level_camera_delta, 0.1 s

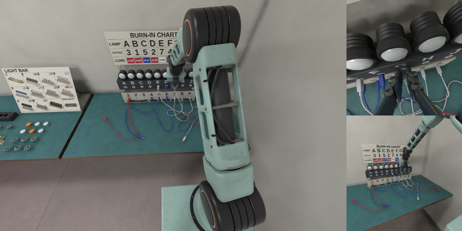R 10 538 712, -1 87 50, 100 -1 5, 11. Camera 708, 0 77 64, 100 0 0

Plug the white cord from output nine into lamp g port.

R500499499500500500518
